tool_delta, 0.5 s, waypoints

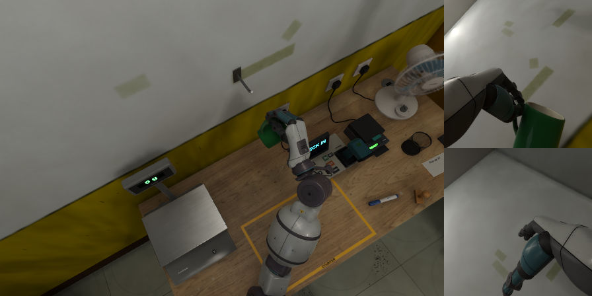R 616 270 454, -92 -17 34, 38 -33 86, 119, tips 21 -14 152, 30 130 154, 6 130 155. L 98 731 429, -54 37 75, -4 89 -46, 1, tips 23 -47 153, 33 -68 155, 6 -67 153. Camera 1240, -9 91 42, 100 9 0

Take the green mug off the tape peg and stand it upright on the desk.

R500500499t500500500 L535659512479556468499t503473489i496519492m500506497
